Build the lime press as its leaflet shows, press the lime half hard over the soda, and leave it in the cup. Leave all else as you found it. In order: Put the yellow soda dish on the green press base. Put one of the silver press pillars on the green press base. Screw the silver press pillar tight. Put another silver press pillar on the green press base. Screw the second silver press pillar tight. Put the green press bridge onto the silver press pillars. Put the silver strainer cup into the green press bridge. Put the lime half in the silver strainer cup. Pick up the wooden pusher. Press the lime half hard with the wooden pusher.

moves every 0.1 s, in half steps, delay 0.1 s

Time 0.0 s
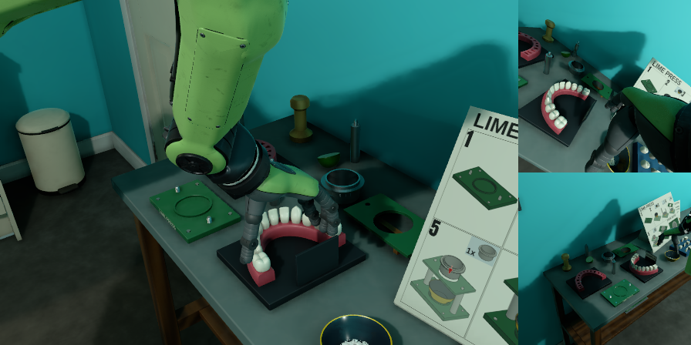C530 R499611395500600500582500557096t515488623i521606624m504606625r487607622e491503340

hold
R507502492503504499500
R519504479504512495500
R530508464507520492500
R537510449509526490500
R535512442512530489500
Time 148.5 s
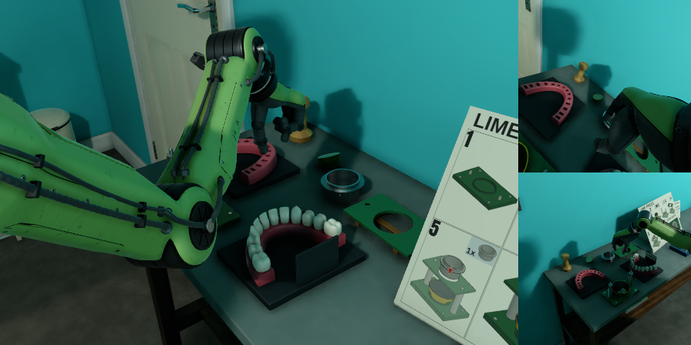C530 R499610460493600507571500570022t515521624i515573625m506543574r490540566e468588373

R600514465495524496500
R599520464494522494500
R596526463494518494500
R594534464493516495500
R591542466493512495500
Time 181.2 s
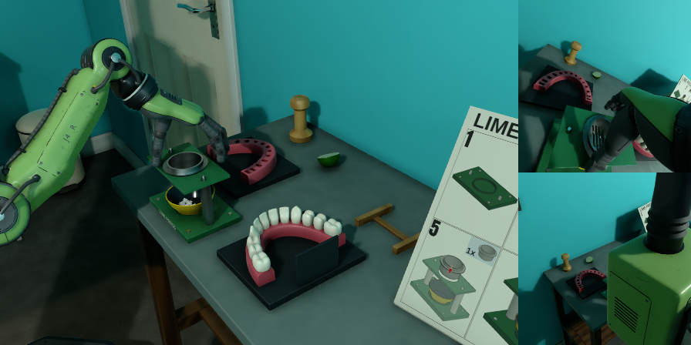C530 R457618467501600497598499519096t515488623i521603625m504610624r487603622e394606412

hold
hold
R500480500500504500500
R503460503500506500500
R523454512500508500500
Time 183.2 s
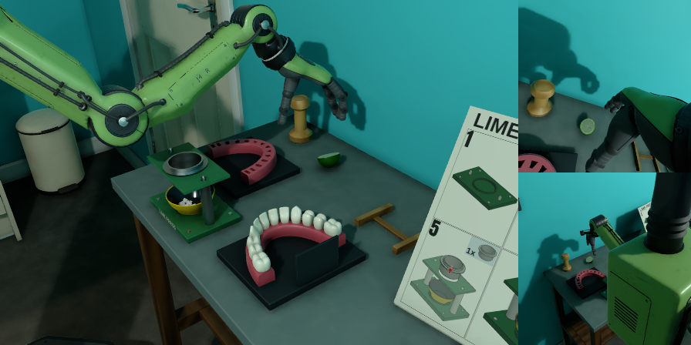C530 R516616499499600499597501523096t515491624i521603625m504604625r487604622e434589454

R532568513
R515556505
R504536501
R500518500501498498500
R500506500
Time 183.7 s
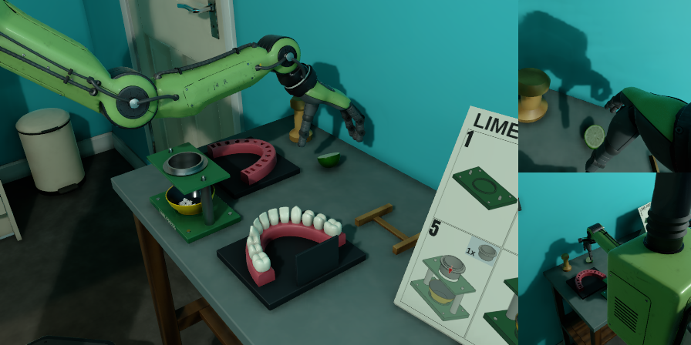C530 R524631502499600500597501526096t515491624i521603625m504604625r487604622e437584459

hold
hold
Rt500506500i500495500m500495500r500496500
Rt500513500i500487500m500487500r500488500
Rt500512500m500487500r500488500
Rt500505500i500498500m500498500r500493500
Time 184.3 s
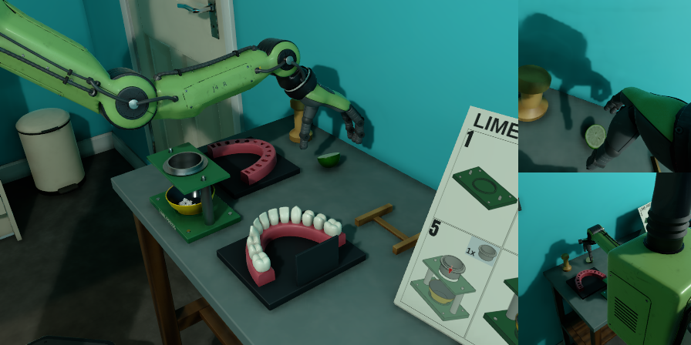C530 R524631502500600500596500527086t515497624i521597626m504598625r487599622e437584458

Rt500502500i500498500m500498500
Rm500498500r500499500
R500504500
R500520500
R501538498r500499500
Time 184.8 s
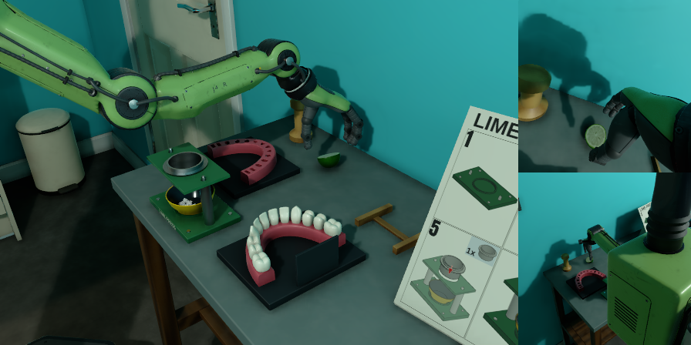C530 R524632502500600500596500527072t515503624i521590625m504590625r487591622e437584458

R498546499
R500540500500498500500
R500526500
R500514500
hold
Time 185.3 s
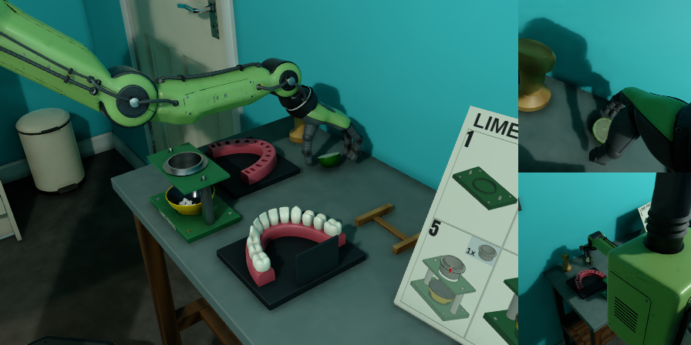C530 R524641502500600500596500528072t515503624i521590625m504590625r487591622e437584459

hold
hold
Rt500506500i500494500m500495500r500495500
hold
Rt500506500i500495500m500495500r500495500
Rt500505500i500495500m500495500r500495500
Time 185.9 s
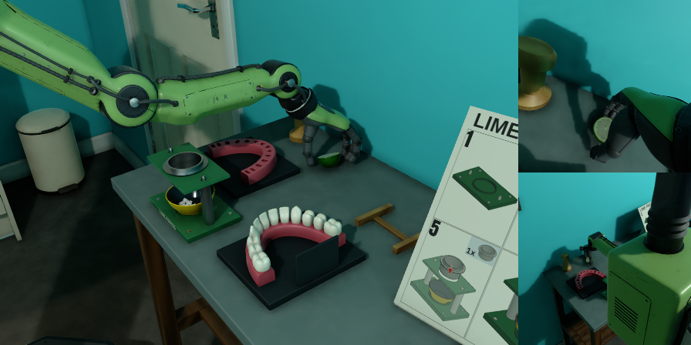C530 R524642502500600500596500528062t515508624i521585625m504586625r487586622e437584459

Rt500505500i500495500m500495500r500495500
Rt500504500i500495500m500495500r500495500
Rt500504500i500495500m500495500r500495500
Rt500504500i500495500m500495500r500495500
Rt500504500i500495500m500495500r500495500
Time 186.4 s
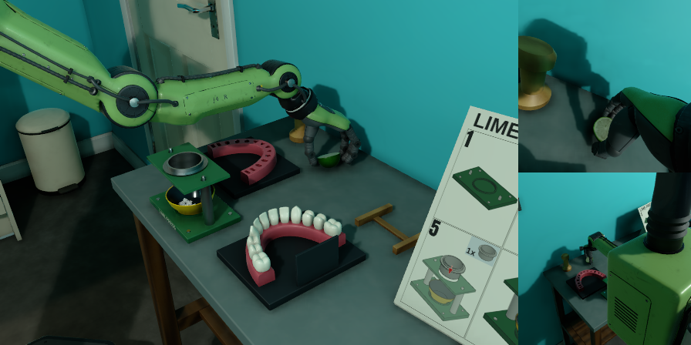C530 R524642502500600500596500528049t515514624i521578625m504578625r487579622e437584459

Rt500504500i500495500m500495500r500495500
Rt500504500i500495500m500495500r500495500
Ri500495500m500495500r500495500
Rt500505500i500495500m500495500r500495500
Rt500501500i500494500m500495500r500495500
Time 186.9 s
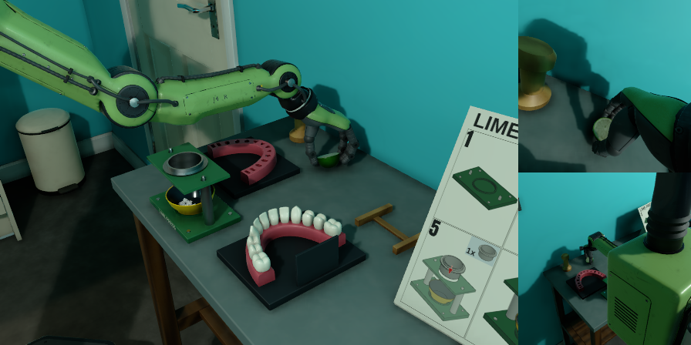C530 R524642502500600500596500528043t515516625i521573626m504573626r488571622e437584459

Ri500493500m500494500r500495500
Ri500493499m500494499r500495500
Rt500503500i500492499m500493499r500495500
Rt500503500i500492499m500493499r500495500
Rt500503500r500495500
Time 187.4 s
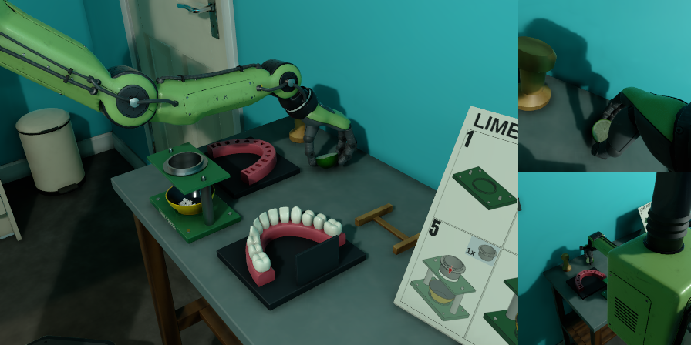C530 R524642502500600500596500528042t515511625i521568626m504569626r488563622e437584459

Ri500499499m500494499r500495500
Rm500493499r500495500
Ri499497499m500498499r500499500
Rt500508499i499494499r500501500
hold
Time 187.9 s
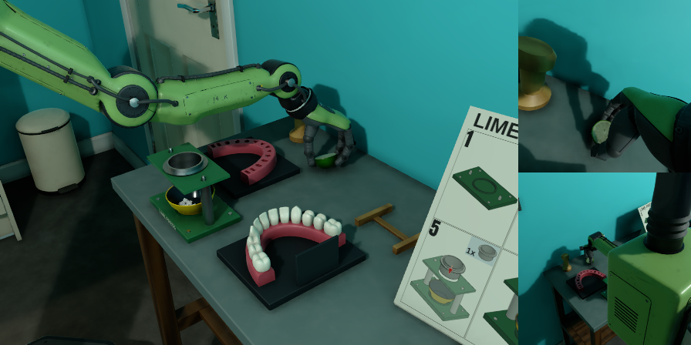C530 R524642502500600500596500528042t515509625i521567625m504567626r488558622e437584459

Rm500497499
hold
Rt501508500
hold
hold
R498476499500502500500
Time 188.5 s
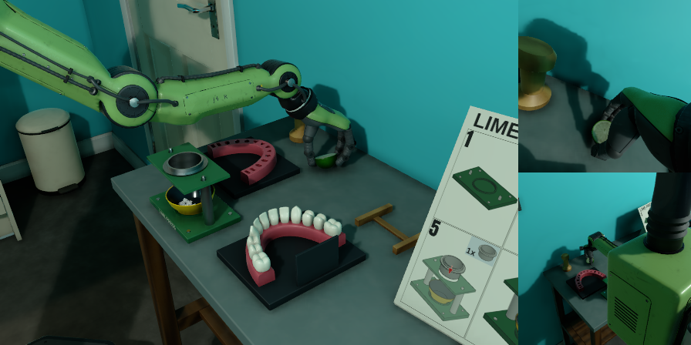C530 R524642502500600500596500528041t515510624i521566626m504567626r487559622e437584459

R496448499
R490418492501504498500
R477404486500506500500
R457408477500508500500
R441422469500508500500
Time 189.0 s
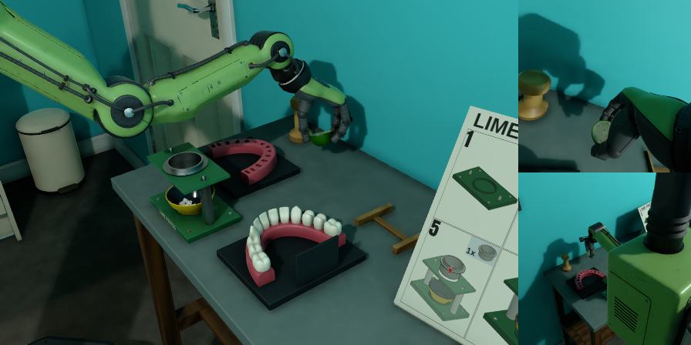C530 R521624500501600500597499524041t515510624i521566626m504567626r487559622e435587456

R423442459499510502500
R413456453499510502500
R404474448499510502500
R401486445499510502500
R399494444499510502500
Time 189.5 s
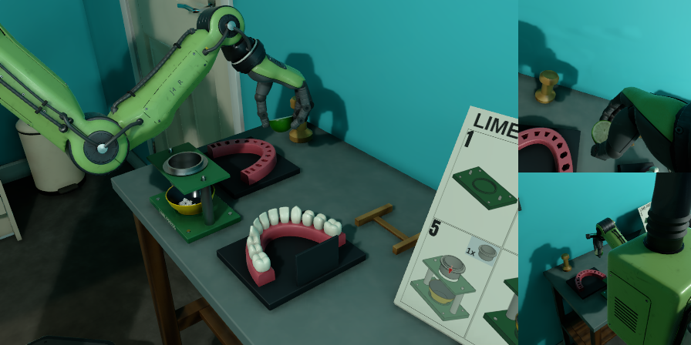C530 R499612488501600500599499516041t515510624i521566626m504567626r487559622e426597444

R398498446499508502500
R399502444499508502500
R399502444499508502500
R400502447499506502500
R408502449499504502500
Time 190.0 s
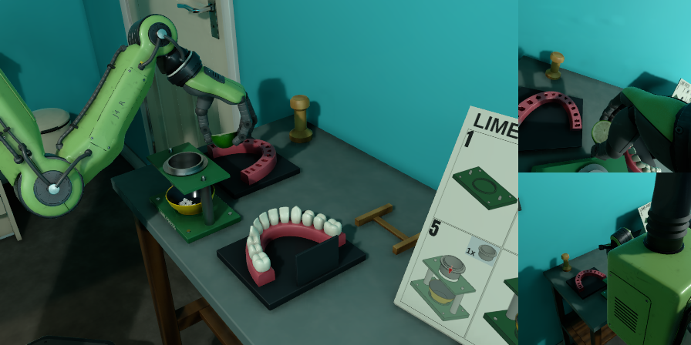C530 R473612474501600500600499508041t515510624i521566626m504567626r487559622e410604426

R425502459499504502500
R448502472
R471502486
R486502493
hold
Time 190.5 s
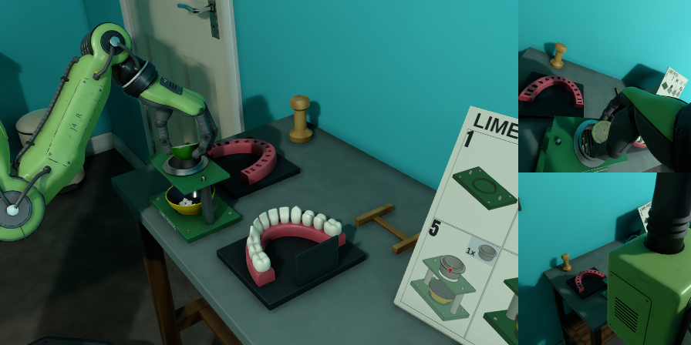C530 R459612466500600500600500506041t515510624i521566626m504567626r487559622e400605413

hold
hold
R500502500
R498504499
R496508499500498500500
R496510499
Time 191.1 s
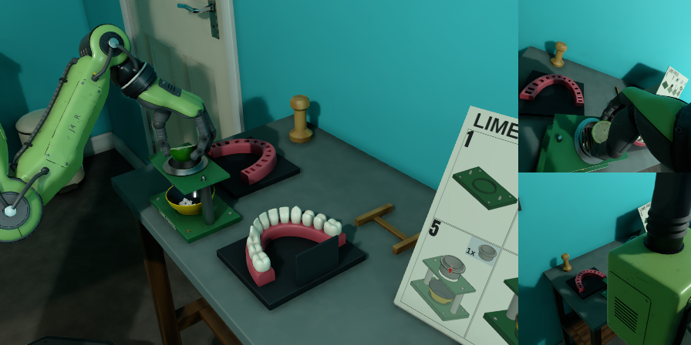C530 R458613465500600500600500506041t515510624i521566626m504567626r487559622e399605413

R497510501500498500500
R499508502500498500500
R499506502
R500504500
hold
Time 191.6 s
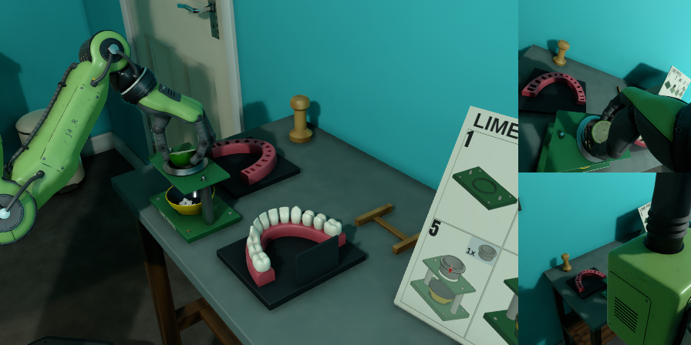C530 R458615465500600500600500508041t515510624i521566626m504567626r487559622e397605411

hold
hold
Rt500507500i500497500m500498500r500502500
Rt500504500i500505500m500506500r500511501
Rt500501500i500514500m500514500r500517501
Rt500499500i500516499m500512499r500519500
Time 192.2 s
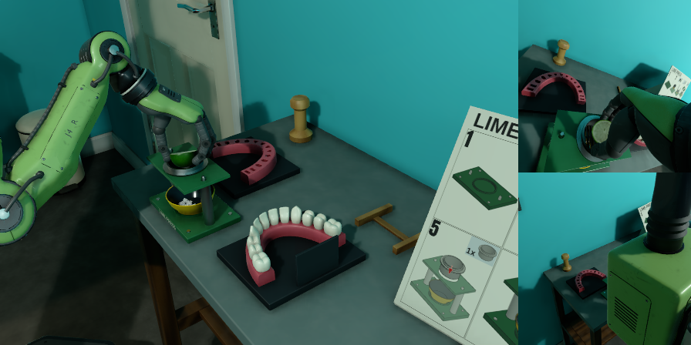C530 R458615465500600500600500508044t515511624i521569626m504570626r487565622e397605411

Ri500513499m500512499
Rr500510499
Ri500502500m500503500
hold
R507498511500496500500
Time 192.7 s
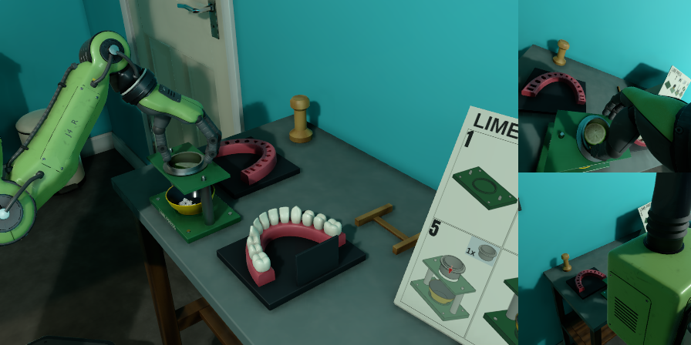C530 R458615465500600500600500508060t515510624i521584625m504584625r487584622e397605411

R520498528500490500500
R537498551500486500500
R552498569500480500500
R563498581500478500500
R566498586500476500500
